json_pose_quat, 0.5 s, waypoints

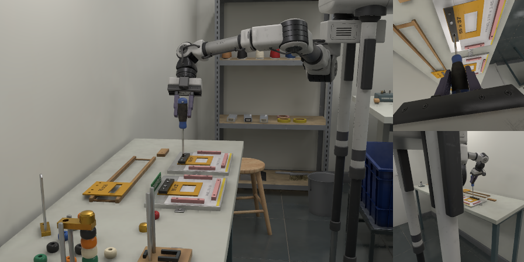R 726 349 179, 1 53 -85, -100 -3 -3, 33. Base. Camera 487 1750 425, 13 -97 -21, -99 -14 -1
{"arm": {"position": [0.726, 0.349, 0.179], "rotation": [0.203, -0.691, 0.667, 0.188], "gripper": 0.033}, "base": [0.000, 0.000, 0.000]}

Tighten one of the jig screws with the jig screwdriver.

{"arm": {"position": [0.726, 0.349, 0.176], "rotation": [0.209, -0.656, 0.704, 0.177], "gripper": 0.000}}
